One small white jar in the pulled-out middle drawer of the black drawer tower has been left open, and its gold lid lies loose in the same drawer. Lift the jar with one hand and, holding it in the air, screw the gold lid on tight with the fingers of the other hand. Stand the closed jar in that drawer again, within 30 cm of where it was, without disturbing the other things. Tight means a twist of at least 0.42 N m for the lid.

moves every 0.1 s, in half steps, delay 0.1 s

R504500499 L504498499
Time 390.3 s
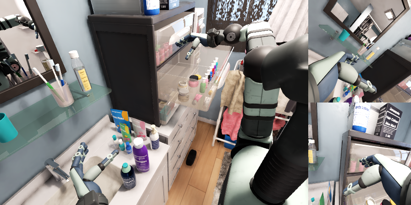C537 R527562425425566501471465589081t513490603i518589604m503590605r489590602e564546343 L456586316529492595595494470081t513510603i518411604m503411605r489410602e478603196

R504494499 L504494499
R504480499e499482502 L504480499e499480502
R504464501e499464502 L502462501e499462502
R504452501e499456502 L504452501e499454502
R504450499e500458502 L504450499e499454502
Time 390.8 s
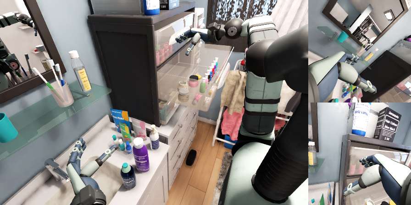C537 R527556425425566501471465589081t513490603i518589604m503590605r489590602e564542343 L456580316529492595595494470081t513510603i518411604m503411605r489410602e478599196

R502454500e500460500 L502454500e500456502
R502466500e496462501 L502466500e498462500
R502484500e494472501 L502482500e498476500
hold
L504500499
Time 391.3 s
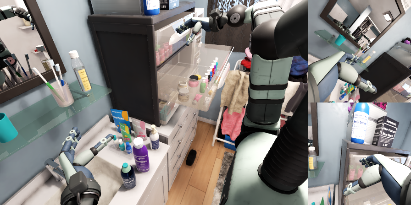C537 R527548425425566501471465589081t513490603i518589604m503590605r489590602e564531343 L456571316529492595595494470081t513510603i518411604m503411605r489410602e478589196

hold
hold
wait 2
Ri501500500r500487501
Ri502500500m501500500r500463494
Rm502500500r502447471
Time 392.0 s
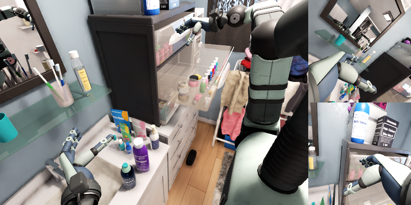C537 R527548425425566501471465589081t513490603i518589604m503590605r489588603e564531342 L456572316529492595595494470081t513510603i518411604m503411605r489410602e478589196

Rr502458456
Rr502481462
Rr501496481
Rr500499494
Rr500500496
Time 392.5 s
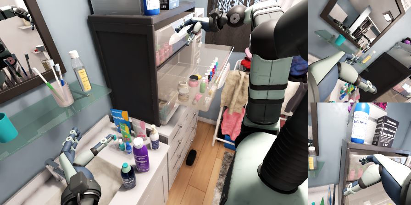C537 R527548425425566501471465589081t513489603i520589604m505590605r491534559e564531342 L456572316529492595595494470081t513510603i518411604m503411605r489410602e478589196

hold
Li501500500r500513501
Li502500500m501500500r500537494
Lm502500500r502553471
Lr502542456
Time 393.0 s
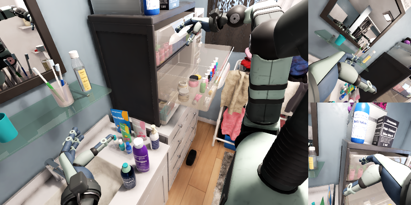C537 R527548425425566501471465589081t513489603i520589604m505590605r491534555e564531342 L456572316529492595595494470081t513510603i519411604m503411605r489425603e478589196

hold
hold
Lr500501494
R504500501t500501500i500496501m500499500 Lr500500496
R505506505501500498500t500504501i500495501m500496500
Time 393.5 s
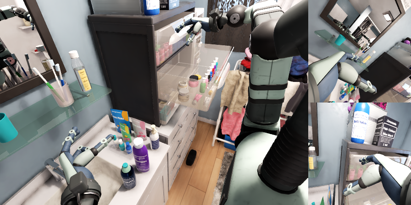C537 R527548425425566501471465589081t513489603i520589604m505590605r491534555e564531342 L456572316529492595595494470081t513511603i520411604m505411605r491467559e478589196

R506514509504498491500t500504501m500495500
R506526517508496484500t500504501m500499500
R507540527513496476500t500508501i500497500m500499500
R508548533515496469500t500502500i501500500m500498500e490502519
R510552533517496467500e488504519
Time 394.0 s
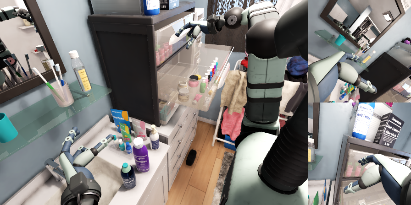C537 R528554429434575504464464586077t513495605i520583605m505586605r491534555e562532346 L456571316529492595595494470081t513511603i520411604m505411605r491467556e478589196

R512552532517494467500i500501500
R510554533515494468500
R509554535515494468500
R509556535515492468500
R511556534513492468500
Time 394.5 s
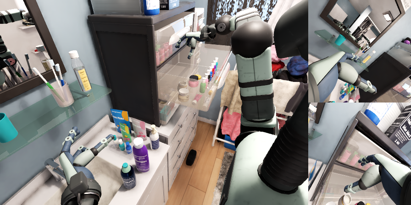C537 R531569439460591513448466579076t513495604i520583605m505584605r491534555e556534353 L456571316529492595595494470081t513511603i520411604m505411605r491467556e478589196

R513558536513492468500
R513560536513490468500
R513562536511488468500
R516566539511486468500
R521572542509484469500e471534550
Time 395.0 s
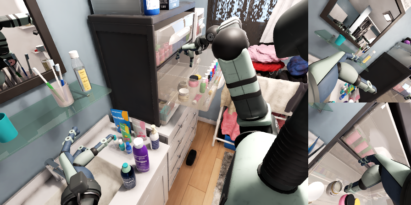C537 R534586449488597521432476569076t513495604i520583605m505584605r491534555e548539362 L456572316529492595595494470081t513511603i520411604m505411605r491467556e478589196

R524576539507482471500
R525580533506480474500
R516582521504480476500
R504578509505484478500
R498562499504490483500
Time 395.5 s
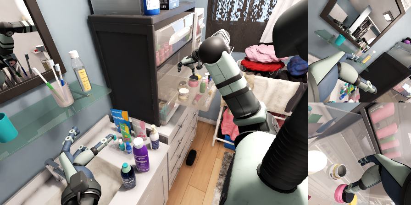C537 R540608459510596527416493554076t513495604i520583605m505584605r491534555e543548375 L456571316529492595595494470081t513511603i520411604m505411605r491467556e478589196

R493542496501496489500
R495522495
hold
R504498499500500500500
R502498500
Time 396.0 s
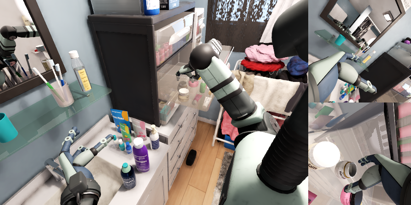C537 R539619459517594529414500550076t513495604i520583605m505584605r491534555e538553377 L456572316529492595595494470081t513511603i520411604m505411605r491467556e478589196

Rt500502500i500499500m500499500
R497504503t500506500i500496500m500495500
R494512508i500495500
R492522510t500506500i500495500m500495500
R491530513t500506500i500496500m500495500
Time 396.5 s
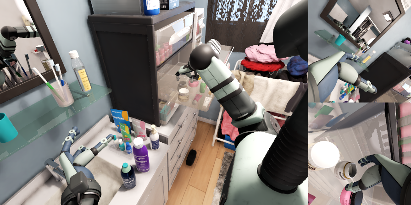C537 R538620460517594529414500550067t513500604i520580605m505580605r491534555e538554378 L456571316529492595595494470081t513511603i520411604m505411605r491467556e478589196

R494530508t500506500i500495500m500495500
R500522502t500506500m500495500e488518509
R504512499t500505500i500496500m500495500
Rt500505500i500495500m500495500
Rt500505500m500495500
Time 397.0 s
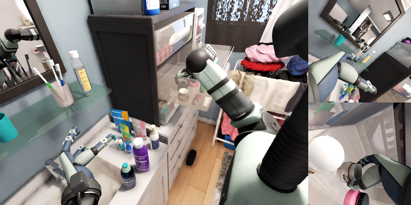C537 R536626462517594529414500550053t513508604i520573605m505573605r491534555e535558380 L456572316529492595595494470081t513511603i520411604m505411605r491467556e478589196

Rt500505500i500495500m500495500
Ri500495500m500495500
Rt500501500i500499500m500499500
Rt500508499i500497500m500497499r500500499
Rt501517497i499493499m500493498r500500497
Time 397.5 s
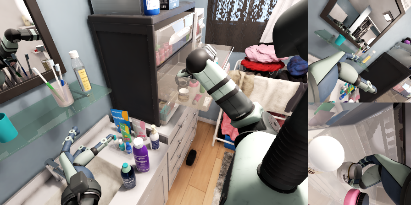C537 R536626462517594529414500550044t513511604i520568606m505568605r491534555e535558380 L456572316529492595595494470081t513511603i520411604m505411605r491467556e478589196

Rt501521496i499491499m500491498
hold
Rt501520496i499489499m500489498r500500498
Rr500500498
R503492497r500500498
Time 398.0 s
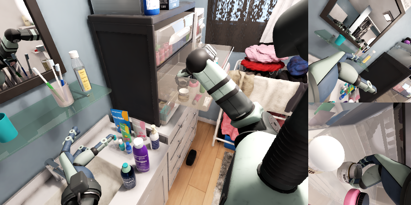C537 R536626462517594529414500550042t513514604i520568605m505567605r491534552e535558380 L456571316529492595595494470081t513511603i520411604m505411605r491467556e478589196

R505480497r500500498
R505472497
R507472496t501521496r500501498
R505482495
R503492497
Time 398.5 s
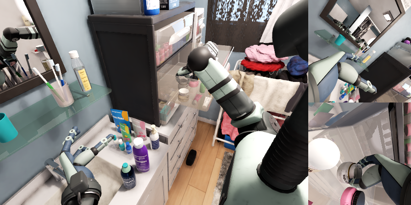C537 R537622462517594529414500550042t513513604i520567605m505567605r491534549e537555379 L456571316529492595595494470081t513511603i520411604m505411605r491467556e478589196

Rr500501498
hold
hold
hold
hold
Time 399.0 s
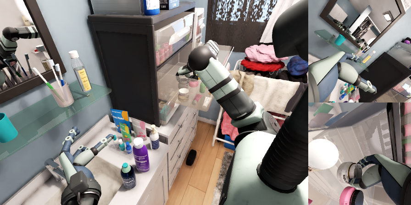C537 R537621462517594529414500550041t513513604i520567605m505567605r491536547e537555379 L456572316529492595595494470081t513511603i520411604m505411605r491467556e478589196

R503496497
hold
R503498497
hold
hold
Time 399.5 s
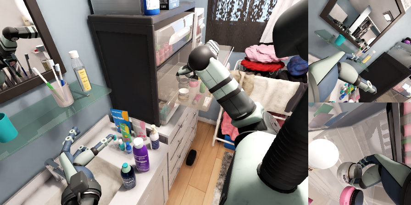C537 R538621461517594529414500550041t513513604i520567605m505567605r491536547e537555379 L456571316529492595595494470081t513511603i520411604m505411605r491467556e478589196

R504482493498498500500 L498504500499500502500
R507464488496496501500 L493512504
R507436478494492501500 L487524507497502505500
R504414468490486502500e551452481 L480532511496502507500
R499402461487482505500e573442478 L474540513496504509500
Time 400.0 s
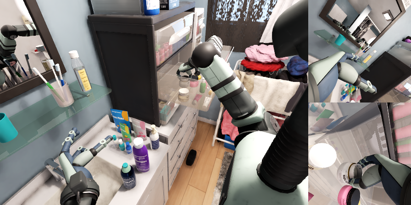C537 R538613459516595527412501547041t513513604i520567605m505567605r491536547e541551377 L454575318530494595595496470081t513511603i520411604m505411605r491467556e477589196

R491400455487480505500e575448477 L473548515495504512500
R479406448491480506500e557462471 L473552517493502512500
R469416442496482507500e546466462 L475554516494502510500
R458426432500482508500e526470448 L481556513494504510500
R453438425506484509500e501478438 L484558510494504510500
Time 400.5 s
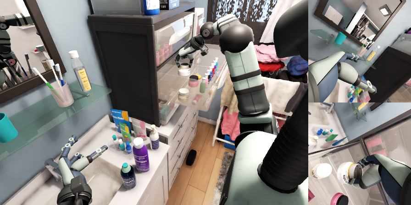C537 R533588446506598520405500531041t513513604i520567605m505567605r491536547e558538368 L447588322533503594594503467081t513511603i520411604m505411605r491467556e472590201

R443456419508484508500 L488560509494504510500
R435472419508480508500 L492560508495502512500
R431498429504476507500e485498456 L498560507495502512500
R429520439500472506500e490502478 L504560507494504510500
R431540447498468507500e485506498 L510560508494504510500
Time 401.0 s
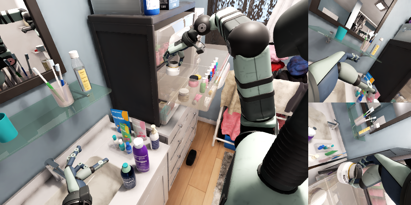C537 R515578425495596526401491512041t513513604i520567605m505567605r491536547e555534351 L443606325535512593592511464081t513511603i520411604m505411605r491467556e468592205

R436554448496466507500e485506508 L512560507492502510500
R442560442494468510500e487504507 L516560504493502512500
R449560436495470512500e482508502 L519558501495504512500
R453562427497472511500e485506498 L524558498495504512500
R458562422499474513500e488504495 L528556495493504512500
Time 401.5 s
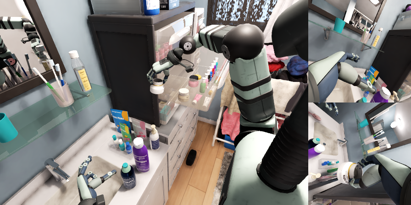C537 R497593409481596519403484483041t513513604i520567605m505567605r491536547e552535350 L446623327537522591590518460081t513511603i520411604m505411605r491467556e465596209

R462558421501478514500e484506492 L529550499494504510500
R463558418501478514500e489506497 L528544505496502509500
R466560420501478514500e484508502 L527538516496502507500
R468560419501480514500e474512502 L525530525
R466560420501482514500e476512510 L523520533499500502500
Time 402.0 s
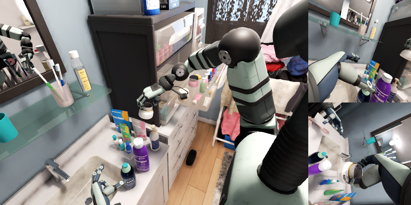C537 R484610387465593513412473462041t513513604i520567605m505567605r491536547e548537348 L453637327537530588587524456081t513511603i520411604m505411605r491467556e462601213

R465558418501482514500e470518514 L520514538
R468558419501484512500e467522516 L520512538
R468560419503484512500e464526519 L520512538
R469558423503486512500e461528524 L519510534
R470554429502490508500e460530522 L516508529
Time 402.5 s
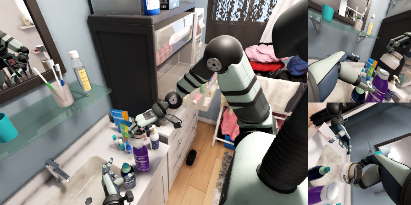C537 R473628364453588509423464447041t513513604i520567605m505567605r491536547e540541351 L458642337536531588586525456081t513511603i520411604m505411605r491467556e456604225

R477542448501494506500e472524521 L511506520
R488526468501496504500e485518522 L509504512
R498510484e494510516 L508500506
R503500495t502521496
hold
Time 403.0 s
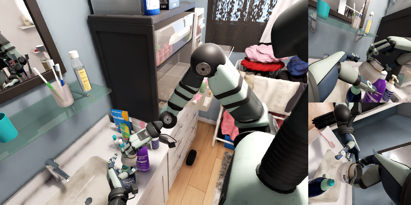C537 R467638352448585507428461442041t513513604i520567605m505567605r491536547e534546356 L460644343536531588586524456081t513511603i520411604m505411605r491467556e455605231

hold
hold
hold
R502498501
R503498503 L504498501
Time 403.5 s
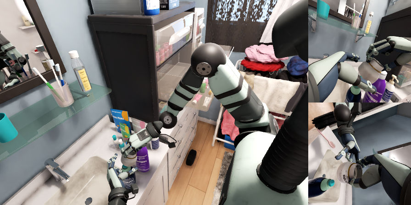C537 R467638352448585507428461442041t513513605i520567605m505567605r491536547e534546356 L460644343536531588586524456081t513511603i520411604m505411605r491467556e455605231

hold
hold
L504498499
hold
hold
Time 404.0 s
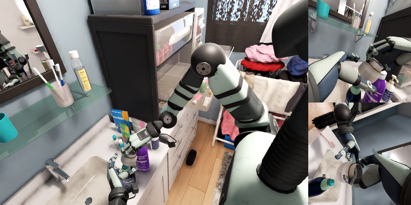C537 R467638352448585507428461442041t513513605i520567605m505567605r491536547e534546356 L460643343536531588586524456081t513511603i520411604m505411605r491467556e455605231

hold
hold
hold
hold
L505500505t500497501i500506501m500503500
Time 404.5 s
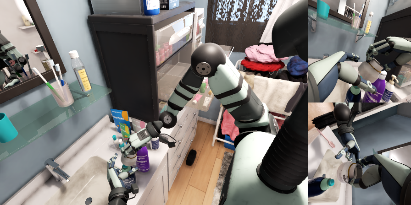C537 R467638352448585507428461442041t513513605i520567605m505567605r491536547e534546356 L460643343536531588586524456081t513511603i520411604m505411605r491467556e455605231

L509502512t500495501i500508501m500505500
L511506520500502498500m500505500
L515508525t500496501i500505500m500505500
L512506522t500494500i500505500m500505500
L510504514i500505500m500505500
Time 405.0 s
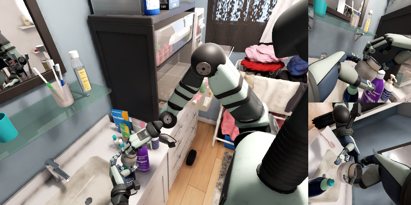C537 R467638352448585507428461442041t513513605i520567605m505567605r491536547e534546356 L462645346537530588586524455075t513506604i520420605m505416605r491467556e454606235

Li500505500m500505500
L504500501t500496500i501500500m500505500
Lt500495500i500499500m500505500
Lt500495500i500499500m500505500
Lt500495500m500505500
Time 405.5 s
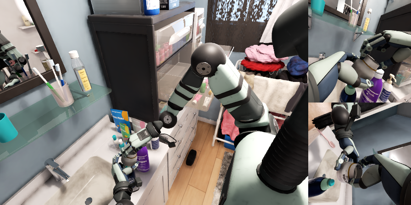C537 R467638352448585507428461442041t513513605i520567605m505567605r491536547e534546356 L463645348537531588586524455063t513498605i520423605m505423605r491467556e453607237

Lt500499500i500501500m500501500
Lt500488500i500507501m500506500r500500498
Lt501475497i499513500m500512498
Lt502467494i499517499m500517497r500500497
Li499516499
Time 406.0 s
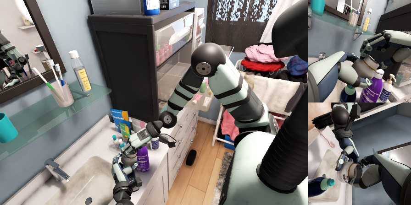C537 R467638352448585507428461442041t513513605i520567605m505567605r491536547e534546356 L463645348537531588586524455058t513495605i520424606m505425605r491466555e453607237

Lt502467494i499517499m500518497r500500498
Lr500500498
Lr500500498
Lr500500498
hold
